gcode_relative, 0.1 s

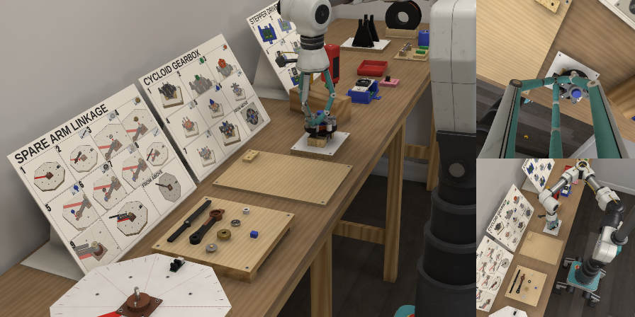R 411 -134 89, 0 0 -100, -1 -100 0, 5, tips 0 -9 199, 9 5 199, -6 5 200. Camera -207 1316 770, 46 -77 -44, -87 -48 -6

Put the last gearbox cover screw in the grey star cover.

G91 G1 X0.0 Y0.0 Z0.0 A0.0 B0.0 C0.0 S0.0
